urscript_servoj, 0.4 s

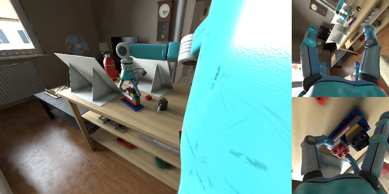R joints 30 57 -25 83 62 -92 -56, 463 -470 85, 1 0 -100, 31 95 0, 42, tips 0 -28 110, 96 0 109, 0 27 110, -98 0 107. L joints 26 48 17 101 -60 92 -150, 421 310 407, 13 -96 -26, -96 -7 -26, 126, tips 0 73 123, 73 0 123, 0 -73 123, -73 0 123. Torso joints 481. Base. Head -60 30. Camera 122 -78 339, 44 -75 -50, -86 -51 0
servoj([0.5178, 0.9967, -0.4426, 1.4499, 1.0868, -1.5986, -0.9801]) # right
rq_move(171) # right
set_thumb([0.000, -0.028, 0.110]) # right
set_index([0.096, 0.000, 0.109]) # right
set_middle([0.000, 0.027, 0.110]) # right
set_ring([-0.098, 0.000, 0.107]) # right
servoj([0.4578, 0.8414, 0.3045, 1.7550, -1.0435, 1.6034, -2.6161]) # left
rq_move(0) # left
set_thumb([0.000, 0.073, 0.123]) # left
set_index([0.073, 0.000, 0.123]) # left
set_middle([0.000, -0.073, 0.123]) # left
set_ring([-0.073, 0.000, 0.123]) # left
set_torso([0.481])
set_base([0.000, 0.000, 0.0000])
set_head([-1.0412, 0.5280])

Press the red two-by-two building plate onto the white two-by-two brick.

servoj([0.5216, 1.0023, -0.4387, 1.4569, 1.0921, -1.6076, -0.9772]) # right
rq_move(160) # right
set_thumb([0.000, -0.030, 0.111]) # right
set_index([0.096, 0.000, 0.108]) # right
set_middle([0.000, 0.030, 0.111]) # right
set_ring([-0.097, 0.000, 0.108]) # right
set_head([-1.0395, 0.5276])
